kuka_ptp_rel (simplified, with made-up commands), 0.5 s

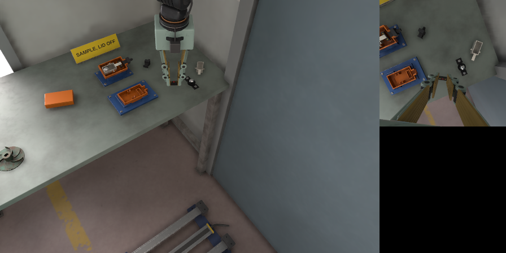R joints -24 58 85 0 36 -34, 848 362 69, 1 0 -100, 85 -52 1, 27. Torso joints 224. Camera 403 -267 835, 38 44 -81, 80 -59 6

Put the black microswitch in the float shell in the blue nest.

PTP_REL {A1 -3.78, A2 -2.90, A3 7.31, A4 -0.44, A5 -4.49, A6 37.38}
GRIP(22.3)
